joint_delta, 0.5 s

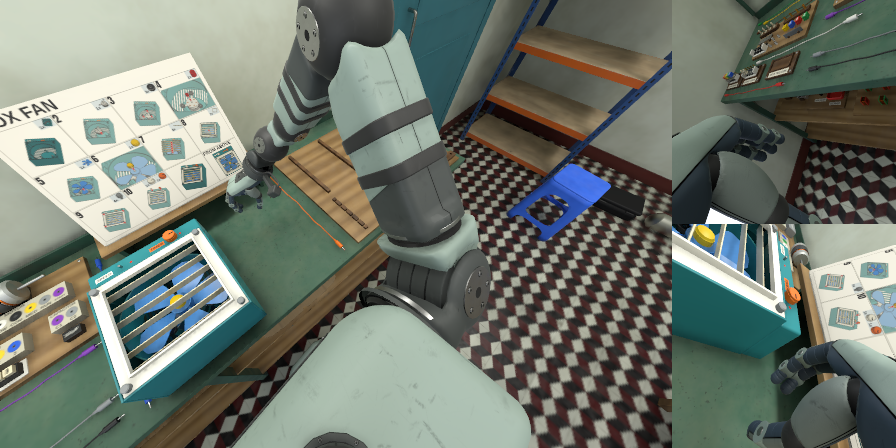R joints 140 9 -7 107 -31 -11 -48, 513 -167 158, -1 2 -100, 66 75 0, 36, tips 13 15 105, 20 63 105, 6 64 105, -8 34 55. L joints 153 33 -103 127 -58 9 -34, 141 590 168, 0 0 -100, -63 -78 0, 81, tips 13 10 103, 18 -89 104, 3 -89 105, -11 -90 102. Torso joints 721. Base. Head -48 57. Camera 100 -50 640, 36 -40 -84, -74 -68 0

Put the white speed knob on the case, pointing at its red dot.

R484624369536477546405499t500500500i500500500m500499500r500500499 B500500500
